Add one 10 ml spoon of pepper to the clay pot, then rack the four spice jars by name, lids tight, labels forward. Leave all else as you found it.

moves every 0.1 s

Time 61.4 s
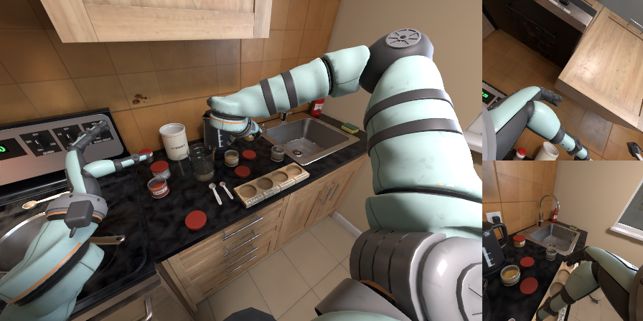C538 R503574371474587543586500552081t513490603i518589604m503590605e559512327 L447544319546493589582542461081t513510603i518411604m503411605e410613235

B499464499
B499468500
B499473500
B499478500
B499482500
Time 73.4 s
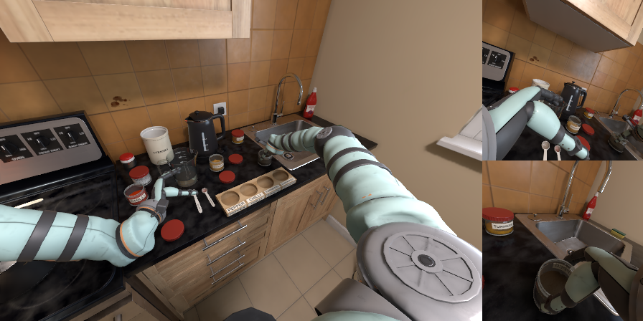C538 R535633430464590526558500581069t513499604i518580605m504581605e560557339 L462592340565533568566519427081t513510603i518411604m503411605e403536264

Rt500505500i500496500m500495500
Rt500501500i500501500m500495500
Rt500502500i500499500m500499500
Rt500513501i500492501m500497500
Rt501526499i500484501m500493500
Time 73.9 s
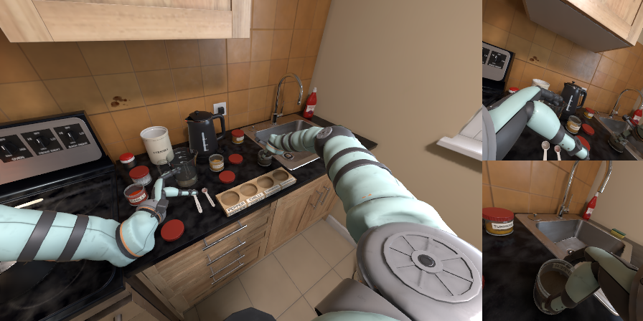C538 R535633430464590526558500581065t513501604i518578606m504578605e560557339 L462592340565533568566519427081t513510603i518411604m503411605e403536264

Rt502534496i499479499m500489499
R498494499
R493486500i499479499m500488499
R487476501500501500500
R482467502
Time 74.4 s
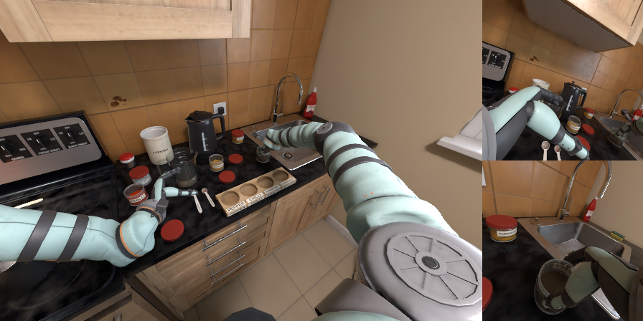C538 R531627431464590526559500581062t513503605i518577605m503578605e558554339 L462592340565533568566519427081t513510603i518411604m503411605e403536264

R475462499500503500500
R469461492500508500500
R464464482500514500500
R460469472500520501500
R460473464500521501500
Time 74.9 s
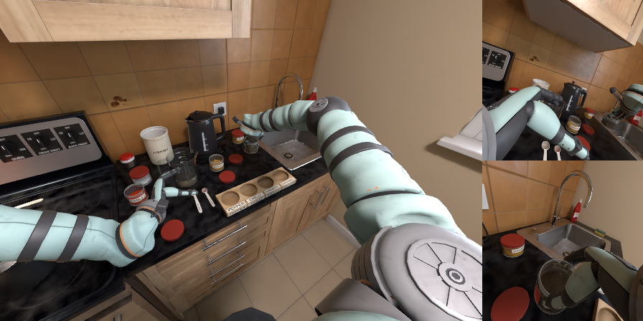C538 R512608423471589534577501564063t513503605i518577605m503578605e550540339 L462592340565533568566519427081t513510603i518411604m503411605e403536264

R461475459501517502500
R464477455501511503500
R469479451501503504500
R472482449501497505500 L501498498
R475483448502493505500
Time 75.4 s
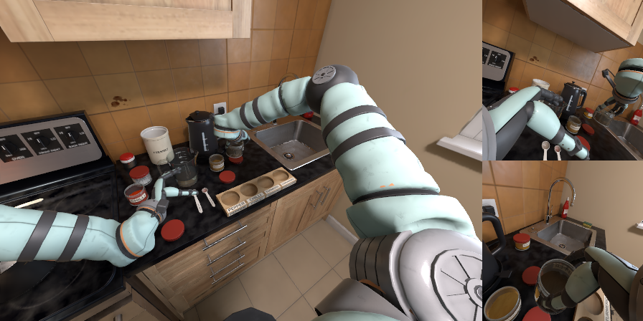C538 R495598398467586540582505557063t513503605i518577605m503578605e545524335 L462592340565532568566519427081t513510603i518411604m503411605e403536264

R477484446502489506500
R478486446501486507500
R478487446501485507500e510483492
R478486446501484507500
R478486445500484507500
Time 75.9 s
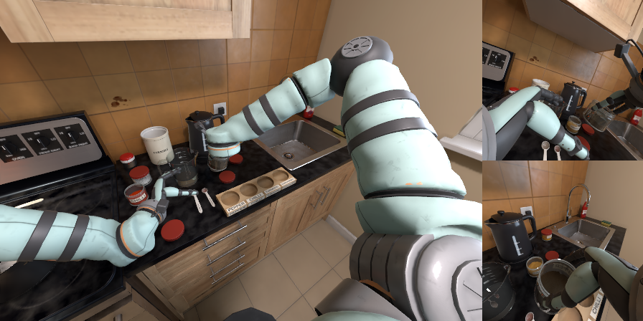C538 R482590369447579531563512577063t513503605i518577605m503578605e551514331 L462592340565533568566519427081t513510603i518411604m503411605e403536264

R478486445500484507500
R481488452499485506500
R486490463499488505500
R491494476499493503500
R496497489t501532496m501488499
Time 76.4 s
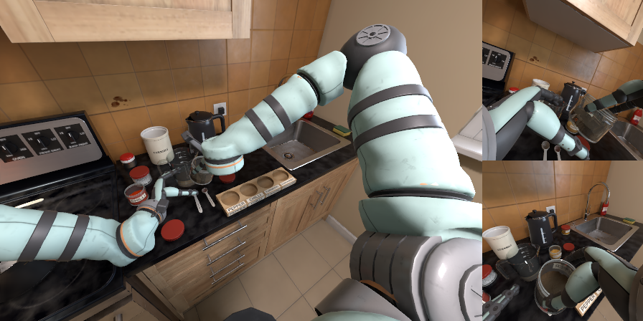C538 R474585350436574519545517588063t513503605i518577605m503578605e552510329 L462592341565533568566519427081t513510603i518411604m503411605e403536264

hold
R500499499500499500500
hold
hold
R500498498
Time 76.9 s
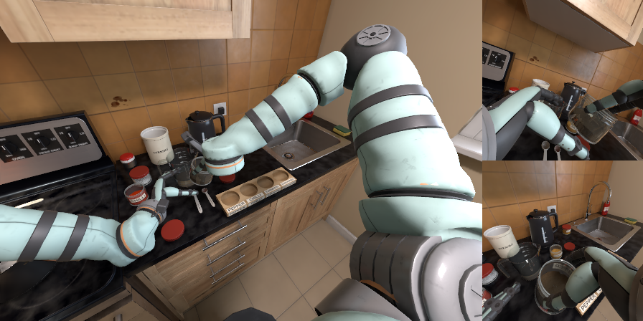C538 R474585349435574518544517588063t512503605i518577605m503578605e552510329 L462592340565533568566519427081t513510603i518411604m503411605e403536264

hold
hold
R500499499
hold
hold
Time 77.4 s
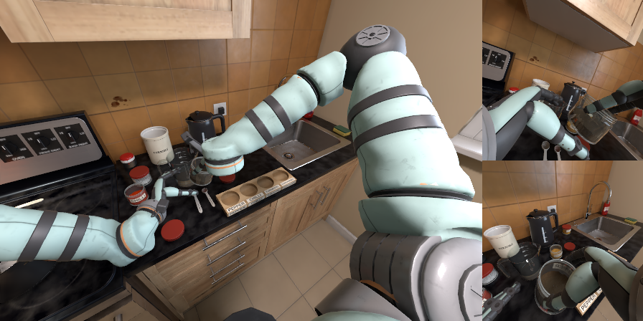C538 R474586350435574518544517588063t512503605i518577605m503578605e552510329 L462592340565533568566519427081t513510603i518411604m503411605e403536264

hold
R492497490501500501500
R484495482501501502500
R480494480501501502500
R479495480501500502500
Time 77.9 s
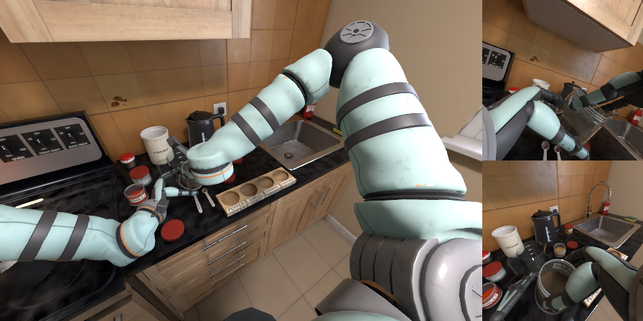C538 R467584343434572520545517588063t512503605i518577605m503578605e545509328 L462592340565533568566519428081t513510603i518411604m503411605e403536264

R480495480501500502500
R483495481
R490496488501500501500
Rt504531496
hold
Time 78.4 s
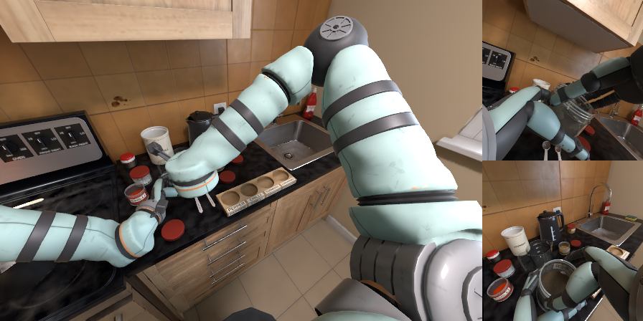C538 R461583337433571521545516588063t510503605i518578605m503579605e537508327 L462592340565532568566519428081t513512603i518410604m503411605e403536264

hold
Lt500498501i500502501
R499498498 Lm500503500
Lt500499501m500505500
Rt506531496 Lm500505500
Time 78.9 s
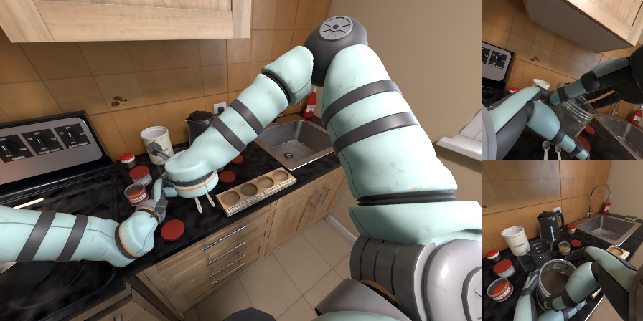C538 R461583337433571521545516588063t511503605i518578605m503579605e536508327 L461592340565532568566519428081t512513602i518409604m503414605e403536264

Lm500505500
Li500502501m500505500
Li500502501m500505500
Lm500505500
Lm500505500
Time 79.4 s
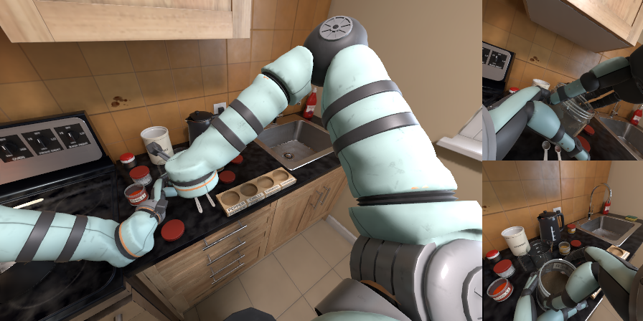C538 R461583337433571521545516588063t512503605i518578605m503579605e536508327 L461592340566532568566519427081t512514602i518408603m504422605e403536264

Lm500505500
Lm500505500
Rt507530496i498478499 Lm500501500
Lt501478506i500513504m500505500
Lt501462505i499524505m500510499
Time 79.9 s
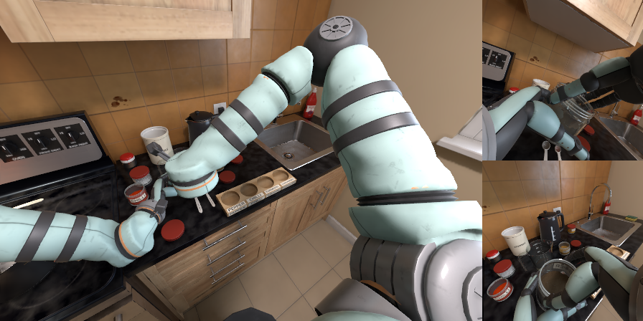C538 R461583337433571521545516588062t512504605i518578605m503579605e536508327 L461592340566532568566519427080t512510603i518411604m504425605e403536264

Lt502451501i499532504m500515497
Lt502452498i499531503m500516497
Lt502456495i499530502m500517497
Lt503458494i499529501m500518497
hold
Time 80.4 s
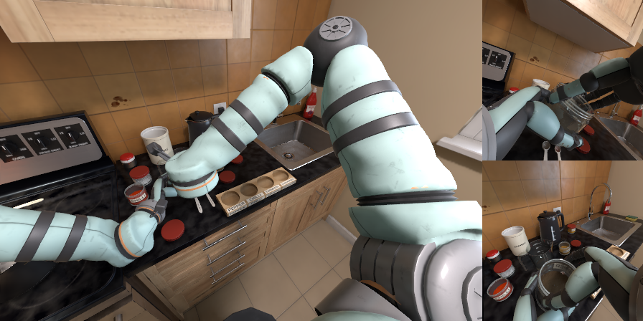C538 R461583337433571521545516588062t514504605i517578605m503579605e536508327 L461592340566532568566519427060t513495605i517419606m504427605e403536264

Lt503460492i500530499m500519496
hold
Lt503460491i500528498m500520496
Rt503530496 Lt503459490i500527497m500522495
Li500527497m500523495
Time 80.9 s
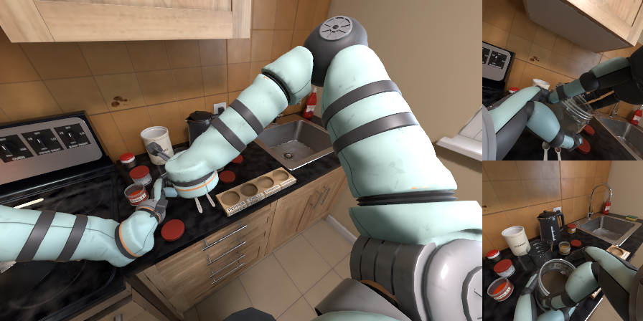C538 R461583337433571521545516588062t514503605i517578605m503579605e536508327 L462592340566532568566519427055t513495604i517427605m504428606e403536264

Lt503458489i500527496m500523494
Lt503457488m500524494
hold
hold
Lt503457488i499527496m499525494
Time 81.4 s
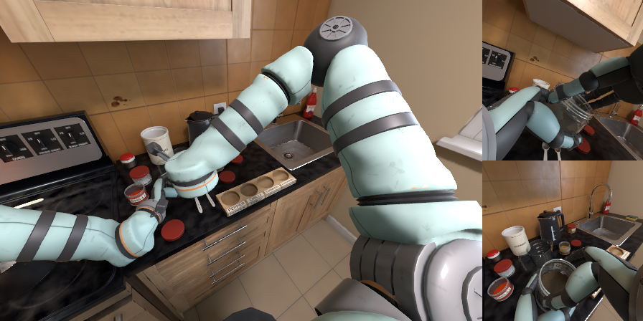C538 R461583337433571521545516588062t513504605i517578605m503579605e536508327 L462592340566532568566519427053t513494604i518428604m505429606e403536264

hold
hold
hold
hold
hold
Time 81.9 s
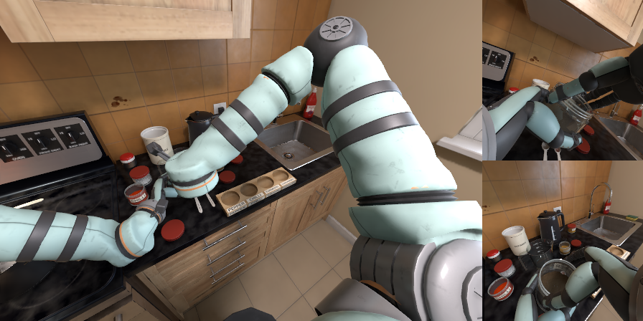C538 R461583337433571521545517588062t513504605i517578605m503579605e536508327 L462592340566532568566519427053t513494604i517428604m504429606e403536264

hold
hold
Rt502530496
hold
hold
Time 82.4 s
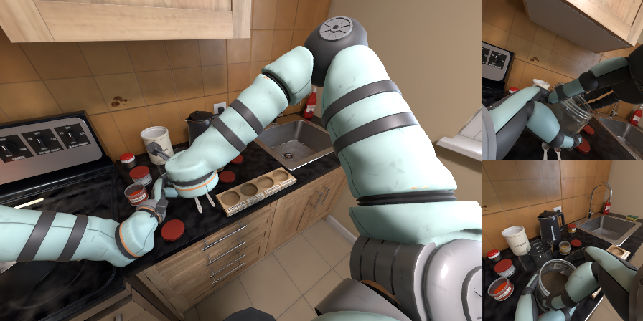C538 R461583337433571521545517588062t513504605i517578605m503579605e536508327 L462592340566532568566519427053t513494604i517428604m504429606e403536264

hold
hold
hold
hold
hold
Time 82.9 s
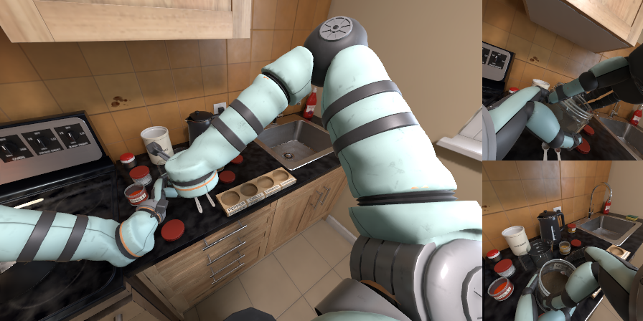C538 R461583337433571521545517588062t513504605i517578605m503579605e536508327 L462592340566532568566519427053t513494604i517428604m504429606e403536264

hold
hold
hold
hold
hold
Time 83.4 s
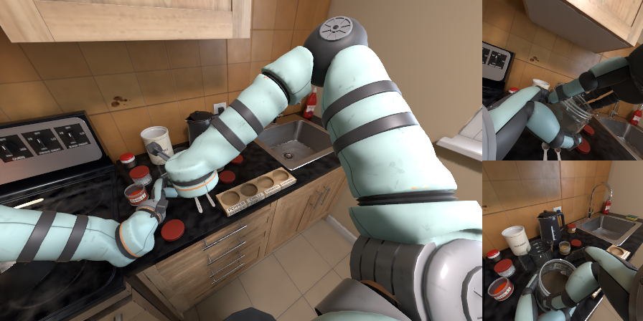C538 R461583337433571521545517588062t513504605i517578605m503579605e536508327 L462592340566532568566519427053t513494604i517428604m504429606e403536264

hold
hold
hold
hold
hold
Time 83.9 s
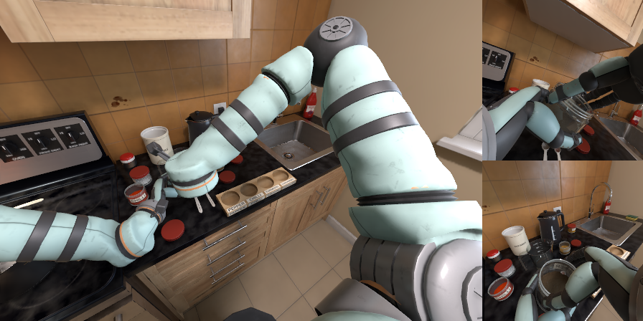C538 R461583337433571521545517588062t513504605i517578605m503579605e536508327 L462592340566532568566519427053t513494604i517428604m504429606e403536264

hold
Rt501530496
hold
hold
hold
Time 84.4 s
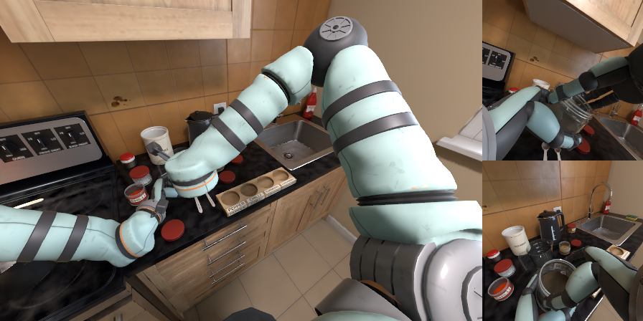C538 R461583337433571521545517588062t512504605i517578605m503579605e536508327 L462592340565532568566519428053t513494604i517428604m504429606e403536264

hold
hold
hold
hold
hold
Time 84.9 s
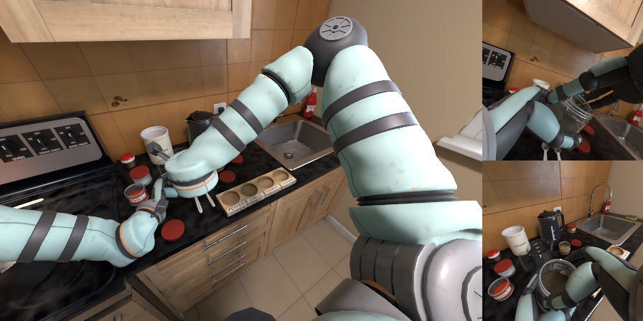C538 R461583337433571521545517588062t512504605i517578605m503579605e536508327 L462592340565532568566519428053t513494604i516428604m504429606e403536264

hold
hold
hold
hold
hold
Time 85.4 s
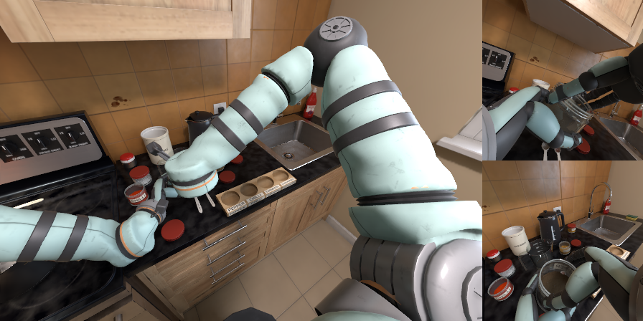C538 R461583337433571521545517588062t512504605i517578605m503579605e536508327 L462592340565532568566519428053t513494604i516428604m504429606e403536264

hold
hold
hold
hold
hold
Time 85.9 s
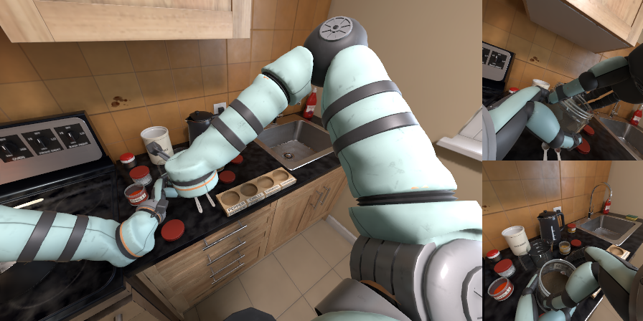C538 R461583337433571521545517588062t512504605i517578605m503579605e536508327 L462592340565532568566519428053t513494604i516428604m504429606e403536264

hold
hold
hold
hold
hold
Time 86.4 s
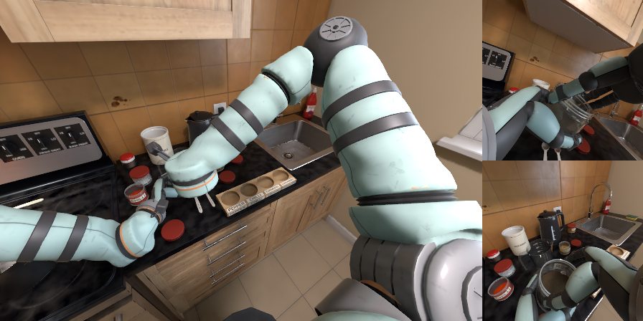C538 R461583337433571521545517588062t512504605i517578605m503579605e536508327 L462592340565532568566519428053t513494604i516428604m504429606e403536264

hold
hold
hold
hold
hold
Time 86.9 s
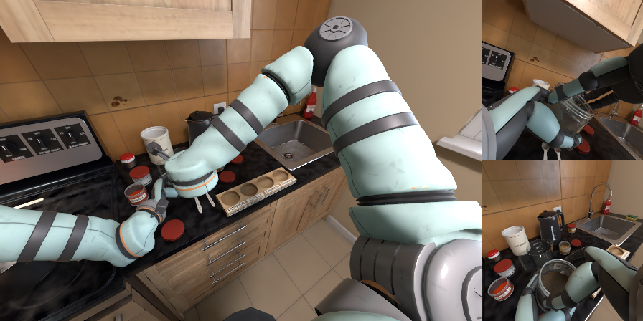C538 R461583337433571521545517588062t512504605i517578605m503579605e536508327 L462592340565532568566519428053t513494604i516428604m504429606e403536264

hold
hold
hold
hold
hold
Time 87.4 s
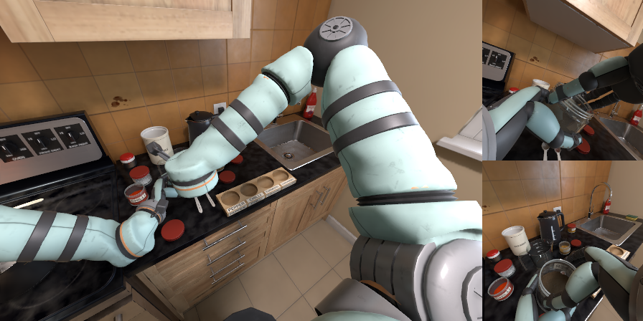C538 R461583337433571521545517588062t512504605i517578605m503579605e536508327 L462592340565532568566519428053t513494604i516428604m504429606e403536264

hold
hold
hold
hold
hold
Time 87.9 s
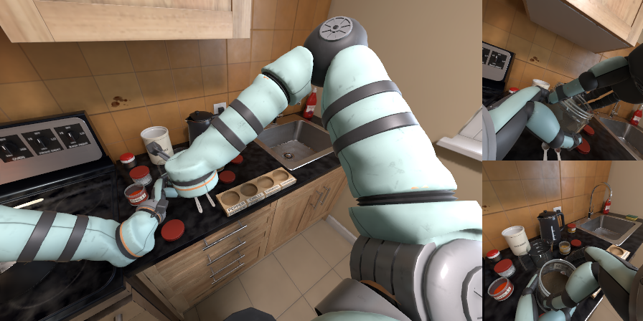C538 R461583337433571521545517588062t512504605i517578605m503579605e536508327 L462592340565532568566519428053t513494604i516428604m504429606e403536264

hold
hold
hold
hold
hold
